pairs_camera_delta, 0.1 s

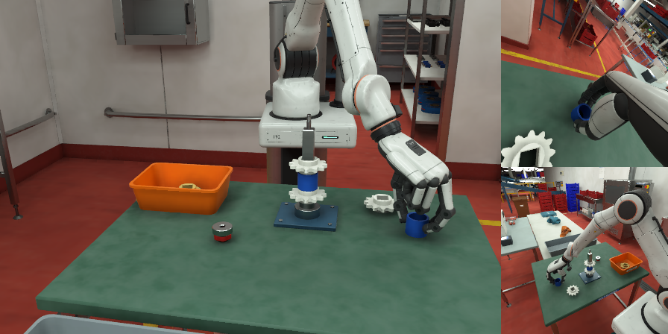R 363 113 1055, 2 94 35, 73 23 -65, 37, tips 21 36 176, 34 93 178, 8 94 177, -14 58 81, -31 58 73. Base. Camera 517, -2 -94 -35

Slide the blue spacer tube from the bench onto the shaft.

position x=-4 y=-28 z=-10 rotation rx=-0.2 ry=+0.0 rz=+0.0 grip=-15 thumb thumb_x=+2 thumb_y=+23 thumb_z=-6 index index_x=-2 index_y=-12 index_z=-3 middle middle_x=+0 middle_y=-11 middle_z=-4 ring ring_x=-1 ring_y=+2 ring_z=-1 little little_x=+0 little_y=+1 little_z=-1 | base forward=+0 left=+0 turn_left=+0.0
